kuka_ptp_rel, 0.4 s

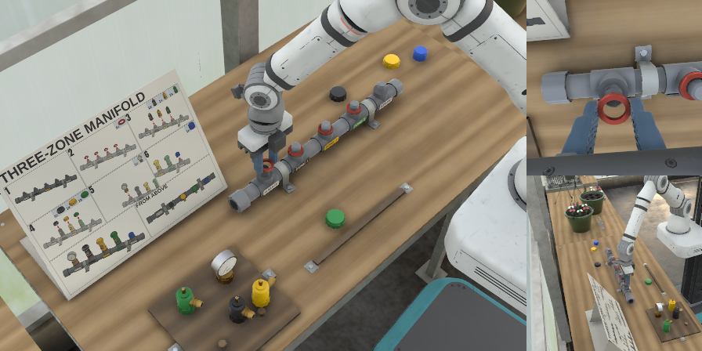R joints -29 45 98 0 38 34, 555 268 110, -1 -1 -100, -9 -100 1, 32. Torso joints 590. Base. Camera -47 947 1228, 41 -46 -79, -75 -67 0

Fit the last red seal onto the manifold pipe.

PTP_REL {A1 0.19, A2 0.32, A3 -0.34, A4 0.01, A5 0.04, A6 -0.20}
GRIP(22.2)
